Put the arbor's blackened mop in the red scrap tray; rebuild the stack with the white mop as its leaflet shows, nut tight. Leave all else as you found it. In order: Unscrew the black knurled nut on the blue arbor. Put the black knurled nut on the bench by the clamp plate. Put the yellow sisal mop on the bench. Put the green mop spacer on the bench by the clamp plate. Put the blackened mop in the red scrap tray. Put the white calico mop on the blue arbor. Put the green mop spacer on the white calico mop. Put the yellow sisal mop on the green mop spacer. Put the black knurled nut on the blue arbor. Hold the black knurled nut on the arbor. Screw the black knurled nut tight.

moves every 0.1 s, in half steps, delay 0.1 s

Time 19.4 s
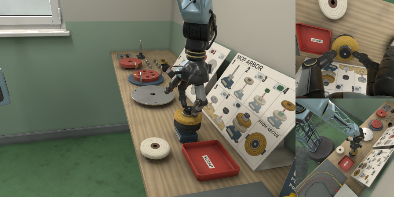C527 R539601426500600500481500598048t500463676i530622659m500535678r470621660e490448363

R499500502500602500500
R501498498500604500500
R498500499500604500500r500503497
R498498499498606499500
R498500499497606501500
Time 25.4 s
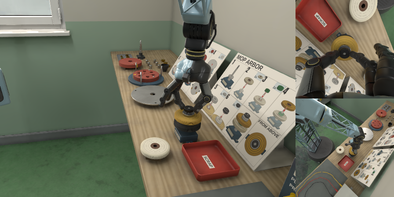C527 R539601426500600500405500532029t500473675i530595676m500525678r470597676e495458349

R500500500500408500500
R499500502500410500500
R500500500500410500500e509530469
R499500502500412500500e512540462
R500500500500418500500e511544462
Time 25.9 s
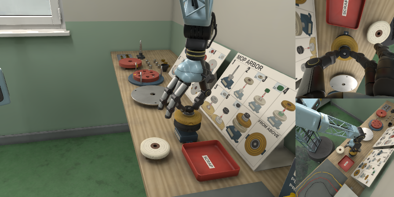C527 R539601426500600500409500460029t500473675i530595676m500525678r470597676e497465342

R500500500500432500500
R500500500502462501500
R499500502
R499500502500500500500
hold
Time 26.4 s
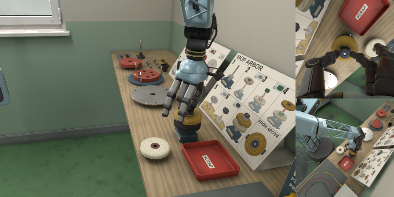C527 R539601426500600500431500428029t500473675i530595676m500525678r470597676e499471337

Rt500506499m500490497r500499500
R500502500500504500500t500501500m500498500r500499500
R499502502500516500500t500499500m500501500r500501500
R499502502500538500500r500501500
R500502500501560498500t500499500e496484511
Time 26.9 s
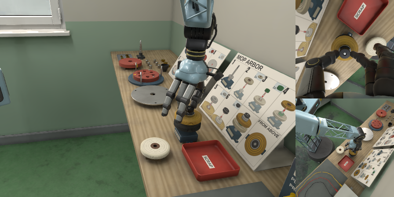C527 R539601427500600500425500433032t500472675i530595676m500527678r470597676e499471337

R501500498501578498500t500499500m500500499
R501498498500586500500t500496500m500503500
R500498500500590500500t500491500i500512494m500509500r500511494e493472527
R499500502500592500500t500492500i500517491m500508500r500516491
R498502499500592500500t500496500i500517490m500505500r500516490e485456548
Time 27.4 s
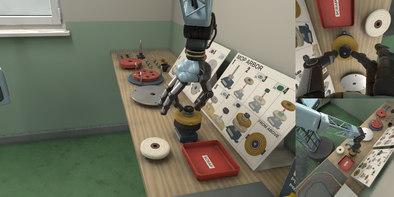C527 R539601427500600500400500508046t500465676i530604672m500534678r470606671e497463344

R500500500500594500500t500499500i500516489m500501500r500512492e473430582
R499496502500596500500i500514490r500506495
R500496500500598500500i500510492r500507494
R501498496500598500500i500506495
R501500498500600500500
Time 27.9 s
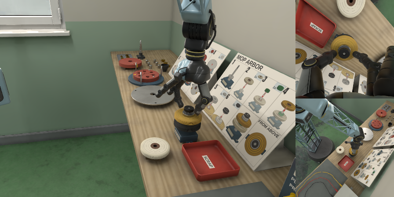C527 R539601426500600501442500582048t500463676i530623658m500535678r470615665e491450360

R499498504500600500500r500506495
R498500499500600500500
R501500498499602502500
R500500500499604502500r500505496
R499498502498606499500r500505496
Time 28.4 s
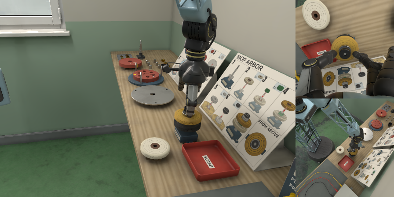C527 R539601427500600501530500595048t500463676i530625657m500535678r470618663e486444373

R498500499498608499500r500505496
R498498499500610500500r500505495
R500500500500610500500e481488546
R500500500500610500500r500504496
R500500500498612499500
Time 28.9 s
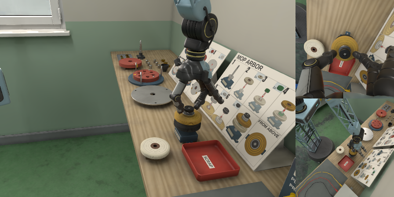C527 R539601426500600500596500527048t500463676i530625657m500535678r470620661e481440387

R500498500498614499500
R499498502500616500500
R500500500500616500500r500505496
R501502498500616500500
R500500500498614499500r500503497e479502552
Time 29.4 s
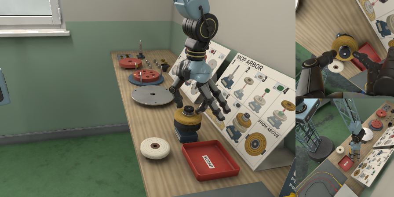C527 R540601426500600501571501430048t500463676i530625657m500535678r470624657e475439402

R497500501498614499500
R500500500498614499500
R500500500500616500500m500499500
R500500500500614500500m500498500
R500500500500610500500t500504500i500498502m500494499r500497502
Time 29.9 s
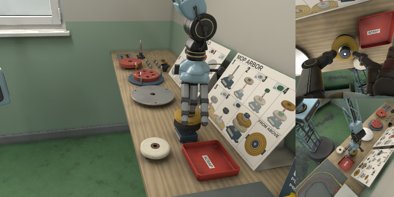C527 R539601426500600501475501403047t500463676i530625657m500534678r470625656e469440415

R500500500497608501500t500500501i500500499m500499500r500500501
R500500500497610501500t500504500i500498501m500494499r500499501
R500500500498604499500t500502500i500501499m500498500r500502499e479516548
R500500500500590500500t500505500m500495500
R501500498500564500500t500508500m500496501
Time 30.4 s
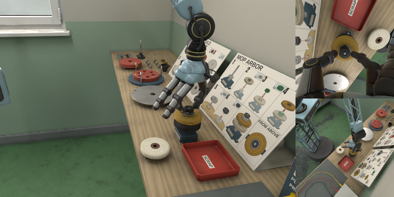C527 R539601426500600500407500463038t500467676i530625657m500529678r470625657e464444428

R500502500500530500500t500510500
Rt500505500m500499500
Rt500501500m500498499
Rt500503498i500497502m500492497r500498501
R500500500500484500500t500507497i500493506m500486496r500494505
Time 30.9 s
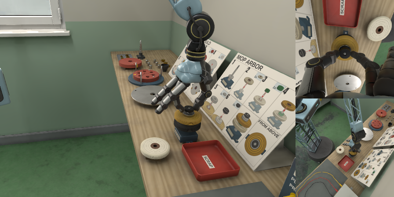C527 R540601426500600501403500475031t500472676i530624657m500526678r470624657e463445430

R500498500500456500500t500510497i500493506m500484495r500493506
R501498498500428500500i500492506r500492506
R500498500500408500500i500492506r500492506
R500498500500396500500i500492506r500492506
R500498500500392500500i500492505r500492505
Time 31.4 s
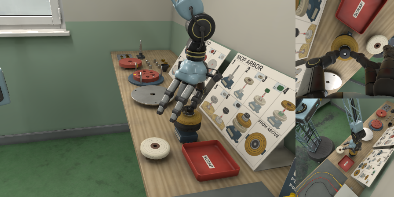C527 R539601426500600500438500422029t500473676i530613666m500525678r470613666e466442422

R500498500501390498500i500492505r500492505
R500498500503390499500i500492505r500492505
R500498500502390501500i500492505r500492505e526488439
R500498500500388500500i500492504r500492505
R500498500500386500500
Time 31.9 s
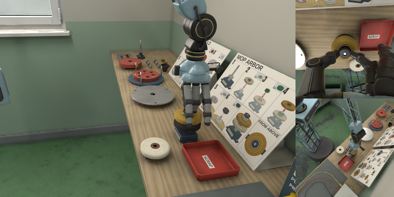C527 R539601426500600500532500405029t500473676i530600674m500525678r470601674e472439409

R500498500502384501500
R502498501502384501500i500497501r500499500
R500498500502384501500e524502438
R500498500500384500500
R500498500500384500500t500509497i500499501r500498501
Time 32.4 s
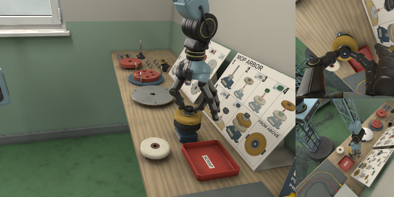C527 R539601426500600500598500481029t500473676i530595676m500525678r470598675e478439394

R499498502500386500500e524508438
R499498502502388501500
R500498500501390503500
R499498502499390502500
R499500502500390500500
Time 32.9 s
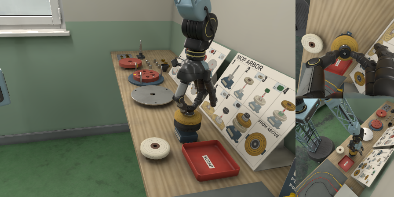C527 R539601426500600500568500573029t500473676i530595676m500525678r470596676e484442380

R499500502502392501500
R498498499502394501500
R498498499500396500500
R497500501500398500500e521524448
R498498499499398502500
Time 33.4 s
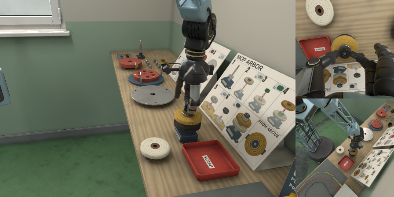C527 R539601427500600500479500598029t500472676i530595677m500525678r470596676e489446367

R500498500499400502500
R498500499500400500500
R498498499502402501500
R498498499502402501500e515530452
R498500499500404500500e519540447
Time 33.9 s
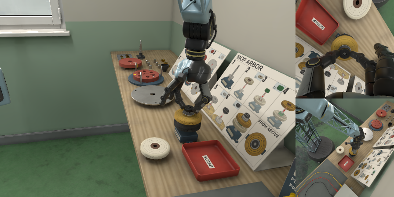C527 R539601427500600500411500545029t500473676i530595677m500525678r470596676e493453355

R498500499500406500500e517542447
R500498500500408500500
R500498500500408500500e511532464
R500498500500408500500
R500498500500414500500e513542458
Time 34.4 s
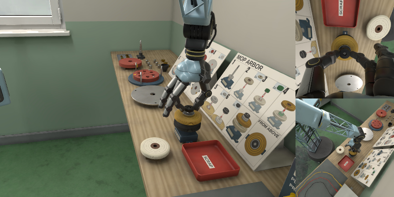C527 R539601427500600500407500463029t500473676i530595677m500525678r470596676e497463344

R500500500500422500500
R500500500500446500500
R500498500500476500500
hold
hold
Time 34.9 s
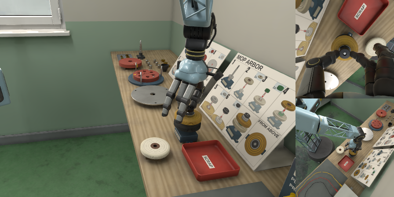C527 R539601427500600500429500430029t500473676i530595677m500525678r470596676e498468339

R500498500500504500500t500506498m500491497
R502498501500512500500t500502500m500498500
R502500501500534500500t500499500m500501500e499494504
R500500500500558500500
R498500499500576500500t500499500
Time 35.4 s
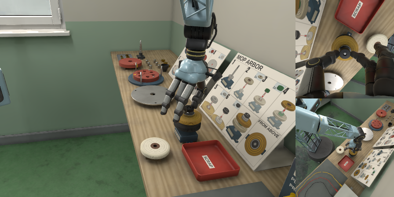C527 R539601427500600500414500448032t500472676i530595677m500527678r470596676e498467341

R500498500500588500500t500499500m500500499e491470525
R500498500500592500500t500496500m500503500
R499500497500592500500t500491500i500512493m500508500r500512493e478440567
R498500499500592500500t500493500i500517491m500508500r500517490e469428587
R499496504499594497500i500520488m500505500r500518489
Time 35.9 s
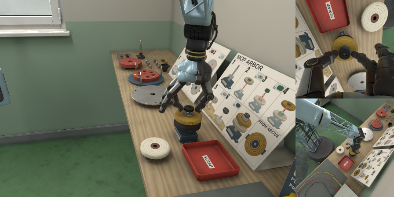C527 R539601427500600500404500526045t500465676i530604672m500533678r470605671e493454354

R500498500498596499500i500516489r500516489
R503500497500598500500i500512490r500513490
R501500498500598500500i500509493
R497498501500600500500i500506495r500505495
R500498500500602500500
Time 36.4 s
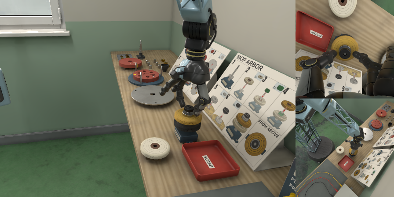C527 R539601426500600500460500591048t500463676i530624657m500535678r470623658e488446367

R500500500500604500500r500502499e484480545
R500500500500604500500i500503497
R497500501500604500500
R500498500500606500500
R500498500500608500500
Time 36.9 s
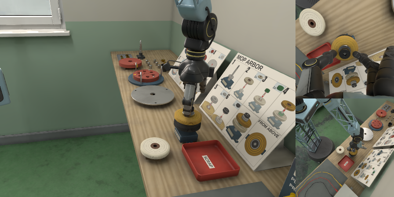C527 R539601426500600501551499586048t500463676i530622659m500535678r470625657e484441380

R498500499499610502500
R498500499497610501500
R500498500498612499500
R499498502498614499500e477494551
R500500500500614500500
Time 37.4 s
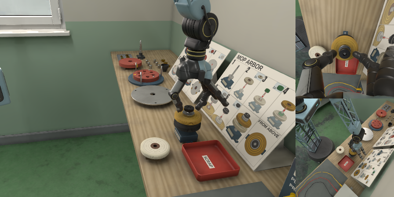C527 R539601426500600500600500502048t500463676i530623659m500535678r470625657e478439394

R500502500500614500500
R500500500500614500500
R497500501498614499500
R500500500498616499500
R500500500498616499500
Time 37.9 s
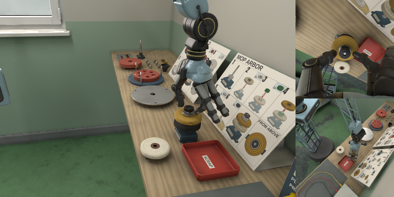C527 R539601426500600500561500421048t500463676i530623659m500535678r470625657e473439405

R500500500500614500500
R500500500500610500500t500501500i500502498
R500500500498610499500m500499500e479512552
R500500500497608501500t500504499i500501499m500494499r500498502
R500500500498608499500t500502500i500503497m500497500r500500499
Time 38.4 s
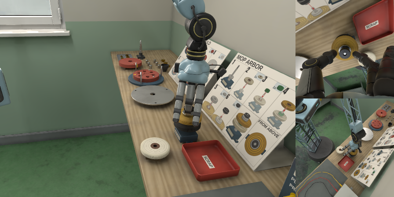C527 R539601426500600500455500411046t500464676i530622660m500533678r470625657e466442422

R500500500498606499500t500504499i500502498m500495499r500499501
R499500502500602500500t500502500i500503497m500499500r500501499
R500500500500590500500t500505500m500496500
R501502498500570500500t500508501m500494501
R501500498500536500500t500510500m500491500r500502498
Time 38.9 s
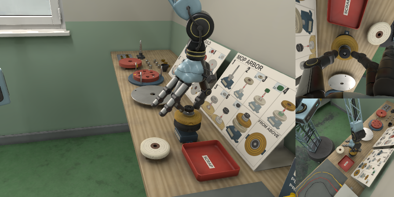C527 R540601426500600501403500474035t500470676i530621661m500528678r470623659e461446433

Rt500503499i500503497m500496499r500501499
R500500500500500500500t500505498i500500499m500491497r500498502
R500500500t500508497i500496503m500486495r500494505
Rt500508497i500494505r500491507
R500498500500488500500t500510497i500495504m500485495r500491507
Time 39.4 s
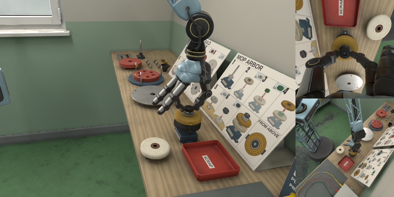C527 R540601426500600501402500479029t500473676i530613666m500525678r470616664e461447434

R500498500500462500500i500496503r500494505
R500498500500434500500r500497502
R500498500500410500500i500497502
R500498500500398500500r500498501
R500498500500392500500r500497502
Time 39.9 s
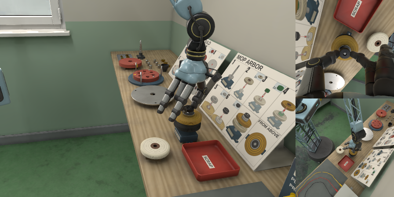C527 R539601426500600500432500427029t500473676i530609670m500525678r470608670e464444427

R500498500501390498500
R501498498503390499500i500498501r500496502e526482439
R501498498502390501500r500499501
R500498500500388500500
R500498500500386500500i500497502r500499501e523490440
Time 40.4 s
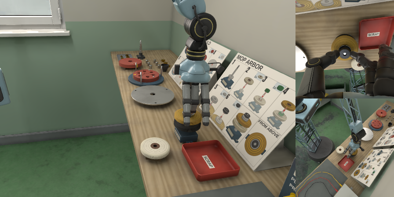C527 R539601426500600500515500401029t500473676i530606671m500525678r470606672e469440416

R500498500502384501500i500496502r500502499
R500498500502384501500
R500498500502386501500
R500500500500386500500i500497501
R500500500500384500500
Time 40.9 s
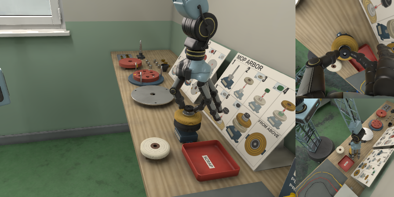C527 R539601426500600500593500463029t500473676i530602673m500525678r470606672e475438401

R500498500502384501500i500496502
R500498500501384503500i500496502
R500500500500386500500e527510437
R500500500500386500500
R500498500502388501500
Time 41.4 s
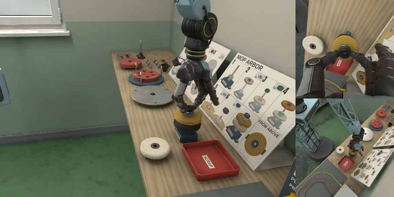C527 R539601426501600500572500570029t500473676i530597676m500525678r470606672e482440384

R500500500501392503500i500498501
R499498502500394500500
R499500502500396500500
R498500499500396500500
R498500499500396500500
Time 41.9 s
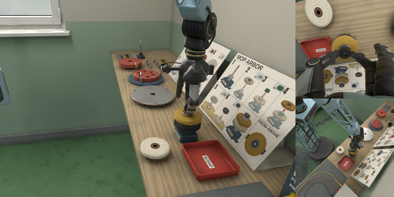C527 R539601426500600500484500599029t500473676i530595677m500525678r470606672e487444371

R498500499500396500500
R500498500499398502500e519528445
R500500500499402502500
R500500500502404501500
R500500500502404501500
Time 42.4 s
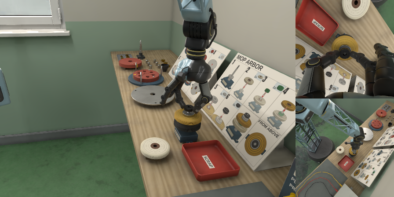C527 R539601426500600500417500555029t500473676i530595677m500525678r470606672e491450360

R499500497500404500500
R500500500500404500500e519540447
R500498500500406500500
R501498498500408500500e517546447
R500498500500414500500
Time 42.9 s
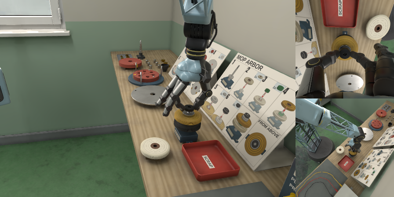C527 R539600426500600500406500465029t500473676i530595677m500525678r470606672e496460346

R500498500500424500500e509534463
R500498500500450500500
hold
R499498502500496500500
hold
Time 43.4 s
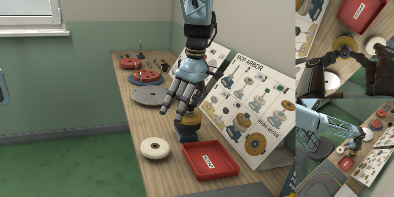C527 R539600427500600500426500433029t500473676i530595677m500525678r470606672e497465341

hold
R498500499
hold
R500494500
R500478500
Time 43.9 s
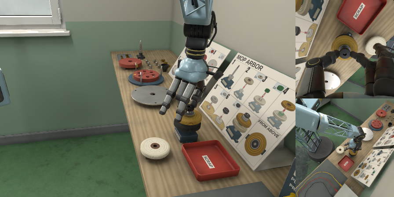C527 R539600426500600500426500433029t500473676i530595677m500525678r470606672e497465341

R499466502500510500500
R495462507500532500500
R493470514500556500500
R490482518500576500500e489468530
R490492518500584500500
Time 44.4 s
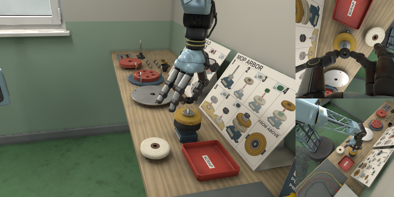C527 R538592429500600500407500463029t500473676i530595677m500525678r470606672e494457345

R490498516500588500500e480454561
R492500516500590500500e476448572
R491498520500592500500
R492500516500592500500
R491500514500594500500
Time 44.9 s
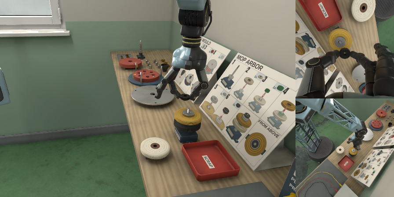C527 R536592433500600500406500535029t500473676i530595677m500525678r470606672e490448357

R490500518500594500500
R489500519500594500500
R491500518498596499500e481480553
R491500518498598499500e479480552
R490498518500598500500e476480555
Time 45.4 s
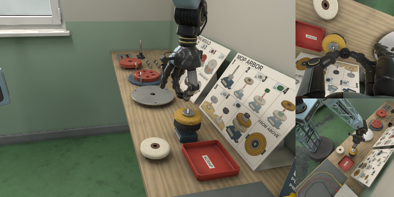C527 R533593438500600500474500596029t500473676i530595677m500525678r470606672e484440374

R490500518500598500500e475480557
R490500518500598500500
R490500518500600500500
R487500519500602500500
R489500519500602500500
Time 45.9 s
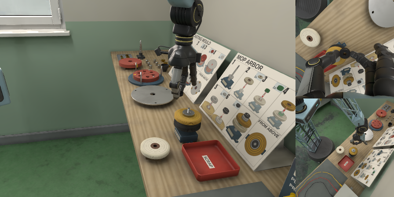C527 R531593442500600500559500580029t500473676i530595677m500525678r470606672e477436389

R489500519500602500500
R490500518500604500500
R489500519498606499500
R488500521498608499500
R488500521500608500500e470498555
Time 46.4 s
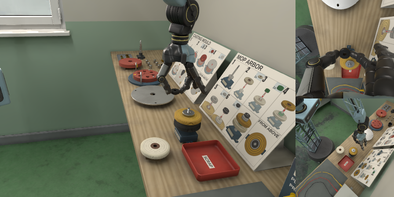C527 R528593447500600500600500498029t500473676i530595677m500525678r470606672e469434405

R489500519500608500500e471500553
R490500518500608500500e467502556
R488502521498608499500e464504559
R488502521498608499500e464506559
R489500519498608499500
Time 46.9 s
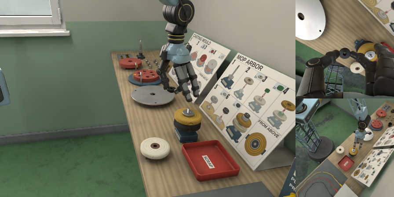C527 R525594452500600500554500416029t500473676i530595677m500525678r470606672e460434420

R491500520500606500500
R489502519500602500500
R488506523498588499500
R484514528498572499500
R486542527499544497500
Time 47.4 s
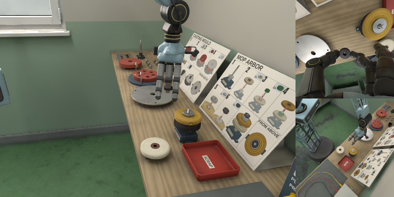C527 R522595458500600500473500404029t500473676i530595677m500525678r470606672e451438434

R490574516
R497600503500502500500
R500610500
R500606500
R500592500
